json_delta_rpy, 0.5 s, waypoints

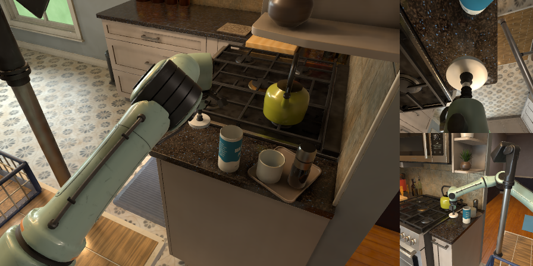R 264 643 121, 0 0 -100, 0 -100 0, 0. Camera 592 -55 691, -33 70 -63, 90 43 0

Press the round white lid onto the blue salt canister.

{"arm": {"position": {"x": 79.7, "y": -30.1, "z": 63.3}, "rotation": {"roll": -0.3, "pitch": 0.0, "yaw": 0.0}}}
